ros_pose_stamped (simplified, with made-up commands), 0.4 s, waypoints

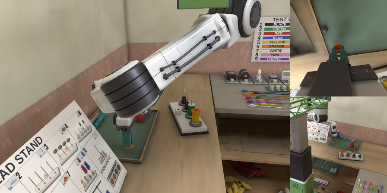R 661 -21 55, 0 0 -100, 0 -100 0, 14. Base. Camera 426 712 548, 20 -90 -38, -98 -20 -4
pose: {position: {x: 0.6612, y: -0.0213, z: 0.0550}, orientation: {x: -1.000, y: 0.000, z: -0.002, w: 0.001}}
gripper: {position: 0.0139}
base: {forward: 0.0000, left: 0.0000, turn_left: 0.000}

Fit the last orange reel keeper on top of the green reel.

pose: {position: {x: 0.5815, y: -0.1493, z: 0.1259}, orientation: {x: -1.000, y: -0.003, z: -0.001, w: 0.001}}
gripper: {position: 0.0000}
base: {forward: -0.0001, left: 0.0000, turn_left: 0.000}
